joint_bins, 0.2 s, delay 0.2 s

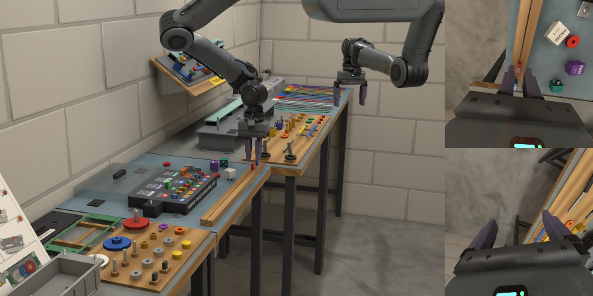R joints 13 0 -4 88 3 -101 2, 504 -218 175, 0 0 -100, 0 100 0, 94. L joints 41 48 -95 105 -53 -40 103, 263 225 61, -1 0 -100, 52 85 0, 22. Torso joints 679. Base. Camera -1393 677 610, 94 -20 -29, -21 -98 0

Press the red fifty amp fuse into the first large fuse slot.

128 128 128 128 128 128 128 255 125 125 127 120 135 129 122 58 128 128 128 128
